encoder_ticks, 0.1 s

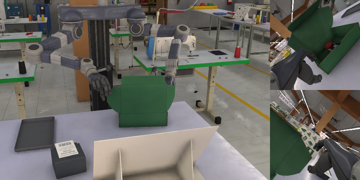R joints 51 73 -104 99 -8 -45 90, 627 -159 199, 61 7 -79, 78 9 62, 61, tips 15 9 124, 24 85 125, 6 85 125, -10 40 67, -21 39 60. L joints 64 81 -119 94 72 -8 5, 529 207 81, 25 -17 -95, -78 55 -30, 55, tips 15 -12 124, 24 -82 125, 7 -82 124, -9 -40 66, -21 -39 60. Torso joints 701. Base. Camera 1885 -482 732, -87 33 -36, 35 94 0
2624,2884,864,3177,1955,1539,3070,61,15,9,124,24,85,125,6,85,125,-10,40,67,-21,39,60,2781,2967,689,3121,2866,1962,2107,55,15,-12,124,24,-82,125,7,-82,124,-9,-40,66,-21,-39,60,701,0,0,2048

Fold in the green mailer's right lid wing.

2621,2884,866,3173,1958,1541,3070,61,15,9,124,24,84,125,6,84,125,-10,40,67,-21,40,59,2761,2970,676,3104,2883,1953,2107,57,15,-12,124,24,-83,125,7,-84,129,-9,-40,66,-21,-39,60,700,0,0,2048
